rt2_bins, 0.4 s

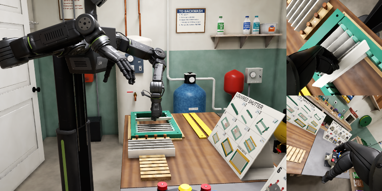R 400 -439 413, 0 0 -100, 100 0 0, 81, tips 13 -10 103, 18 89 104, 3 90 105, -11 90 102, -24 88 86. L 326 193 83, -26 61 -75, -28 69 66, 0, tips 13 -33 104, 20 -45 105, 6 -45 106, -8 -36 47, -18 -35 43. Base. Camera 747 -1185 539, -32 92 -21, 94 33 -2

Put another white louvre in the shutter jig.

0 128 128 128 128 128 128 0 128 128 128 128 128 128 128 128 128 128 128 128 128 128 128 128 129 127 128 128 128 255 128 128 128 128 128 128 128 128 128 128 128 128 128 128 128 128 128 128
